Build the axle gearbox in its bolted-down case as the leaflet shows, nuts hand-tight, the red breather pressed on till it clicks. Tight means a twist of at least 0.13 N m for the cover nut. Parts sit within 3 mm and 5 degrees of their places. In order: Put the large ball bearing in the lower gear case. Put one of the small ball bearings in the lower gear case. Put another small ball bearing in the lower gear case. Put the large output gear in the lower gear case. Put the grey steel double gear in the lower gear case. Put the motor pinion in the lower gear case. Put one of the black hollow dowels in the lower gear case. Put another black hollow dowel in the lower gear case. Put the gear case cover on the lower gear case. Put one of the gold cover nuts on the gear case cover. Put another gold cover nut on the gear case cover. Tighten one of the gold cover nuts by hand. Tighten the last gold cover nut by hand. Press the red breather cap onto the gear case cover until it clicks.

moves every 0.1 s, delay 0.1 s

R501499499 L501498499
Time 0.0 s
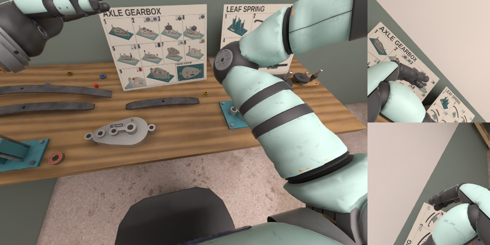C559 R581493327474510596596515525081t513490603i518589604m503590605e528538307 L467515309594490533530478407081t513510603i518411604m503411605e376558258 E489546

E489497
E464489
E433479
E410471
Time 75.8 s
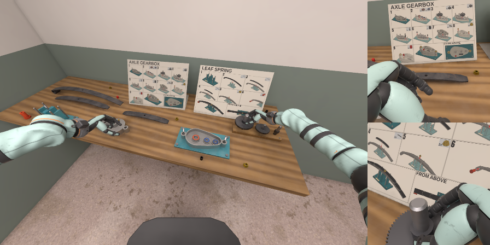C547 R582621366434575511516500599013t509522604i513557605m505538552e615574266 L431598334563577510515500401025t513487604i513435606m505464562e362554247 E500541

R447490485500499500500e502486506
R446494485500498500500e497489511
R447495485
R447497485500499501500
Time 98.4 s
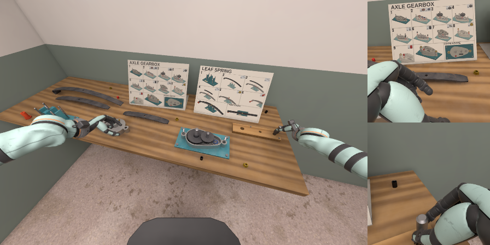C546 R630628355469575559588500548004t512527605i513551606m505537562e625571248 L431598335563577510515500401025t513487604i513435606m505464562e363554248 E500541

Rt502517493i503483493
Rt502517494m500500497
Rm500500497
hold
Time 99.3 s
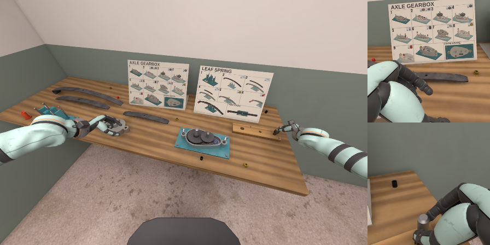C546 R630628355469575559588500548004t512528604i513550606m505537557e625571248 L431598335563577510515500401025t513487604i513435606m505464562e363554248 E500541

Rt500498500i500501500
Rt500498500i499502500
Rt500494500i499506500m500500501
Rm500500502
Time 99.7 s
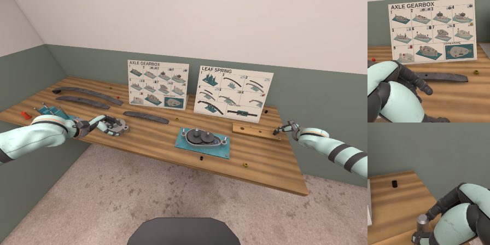C546 R630628355469575559588500548009t512524605i513554606m505537558e625571248 L431598335563577510515500401025t513487604i513435606m505464562e363554248 E500541

hold
Ri500502500m500500502
Rm500500502
hold
hold
Rm500500501
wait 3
R500498498
hold
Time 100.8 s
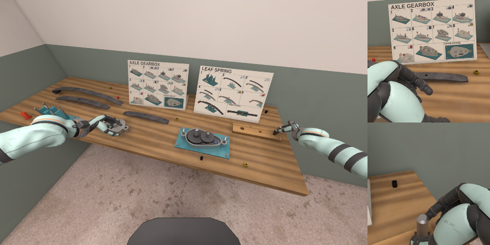C546 R630628355469575559588500548015t512520605i512558606m506537562e625571248 L431598335563577510515500401025t513487604i513435606m505464562e363554248 E500541

hold
hold
Rt501505500i501493500
hold
Rt500505500i500493500
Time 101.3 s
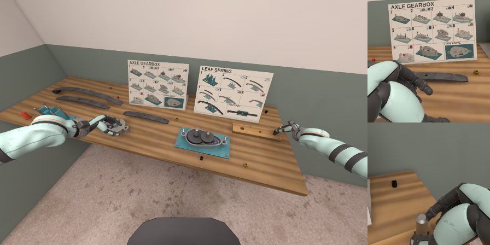C546 R630628355469575559588500548009t513523605i513553606m505537562e625571248 L431598335563577510515500401025t513487604i513435606m505464562e363554248 E500541

Rt500504500i500493500
Rt500504500i501493500
Rt500501500i501496499
Rt501507498i502491497m500499499
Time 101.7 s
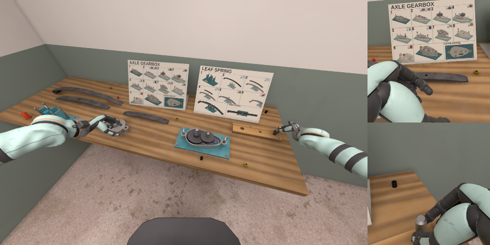C546 R630628355469575559588500548006t513525605i513549607m505537562e625571248 L431598335563577510515500401025t513487604i513435606m505464562e363554248 E500541

R500499499t501514495i502486494m500500497
Rt502518494i503484493
Rm500500497
Rt502518494i502483493m500500497
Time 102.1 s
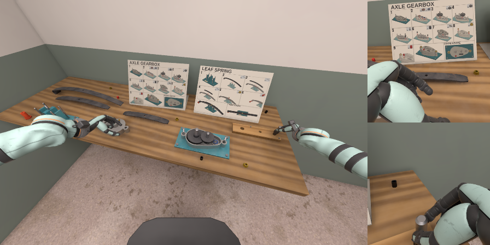C546 R630629355469575559588500548003t513527604i517548606m506537559e625571248 L431598335563577510515500401025t513487604i513435606m505464562e363554248 E500541

hold
Rm500500497
hold
hold
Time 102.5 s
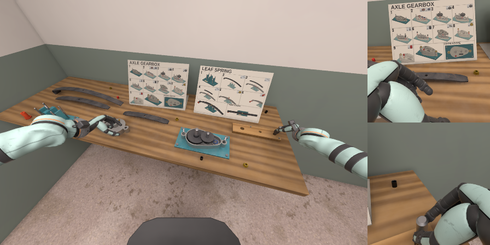C546 R630628355469575559588500548003t512527604i514548606m506537556e625571248 L431598335563577510515500401025t513487604i513435606m505464562e363554248 E500541

R500492499t504517494m500500498
R500485499
R500482499
R497481498
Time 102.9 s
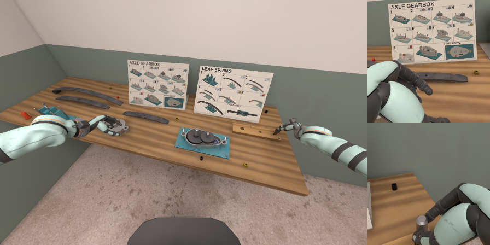C546 R630624355469575559588500547003t512527604i514548606m506537554e626568248 L431598335563577510515500401025t513487604i513435606m505464562e362554248 E500541

R487480498500496500500
R475479498501491500500
R460485497501489501500e502491500
R449493496500489501500e500498502
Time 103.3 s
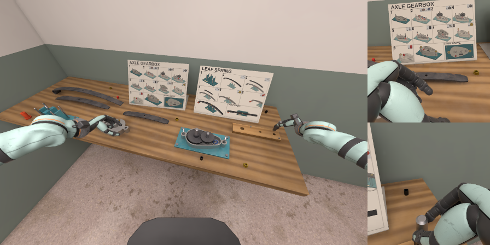C546 R619617355463574556583499556003t513527604i514548606m506537554e627563247 L431598335563577510515500401025t513487604i513435606m505464562e362554248 E500541

R445496496500490501500e497507506
R444498496500490501500e496510507
R444498496501489500500e494512509
R444498496501489500500e493513511
